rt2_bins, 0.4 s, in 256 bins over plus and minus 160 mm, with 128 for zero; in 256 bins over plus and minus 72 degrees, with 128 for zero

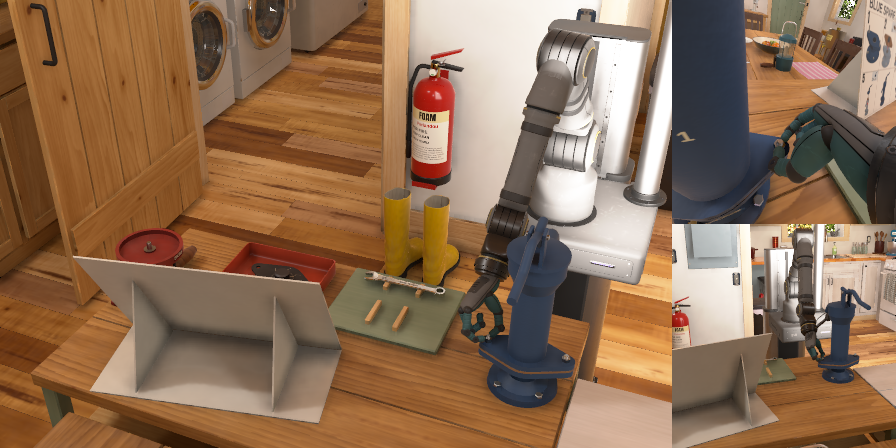R 506 -35 75, 33 42 -84, 74 -67 -4, 4, tips 15 27 91, 16 49 91, 5 37 55. Base. Camera 1646 207 1035, -77 -36 -53, -41 91 -2

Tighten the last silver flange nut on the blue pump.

0 127 128 128 120 130 154 222 128 125 128 128 132 128 128 128 128 128 128 128
